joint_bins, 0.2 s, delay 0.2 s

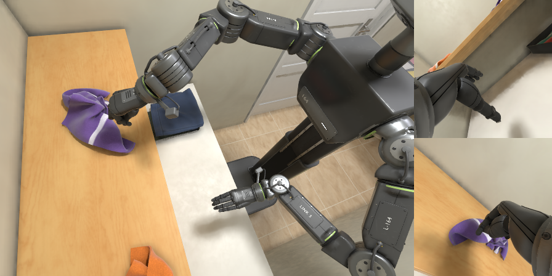R joints 99 21 -93 67 56 -63 58, 723 -95 516, 23 -1 -97, 97 -5 23, 0, tips 9 50 97, 17 27 96, 5 40 60, -9 35 50, -18 34 45. L joints 39 52 -87 123 -30 -68 96, 467 142 252, 53 -5 -85, -84 7 -53, 81, tips 13 11 103, 18 -89 104, 3 -89 106, -11 -90 102, -23 -88 86. Torso joints 941. Base. Camera 667 218 980, -27 -40 -87, -93 33 14

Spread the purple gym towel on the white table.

122 116 123 123 112 110 159 63 129 127 128 127 130 128 128 127 129 128 127 129 128 129 128 128 128 128 128 128 128 128 255 128 128 128 128 128 128 128 128 128 128 128 128 128 128 128 128 128 128 128
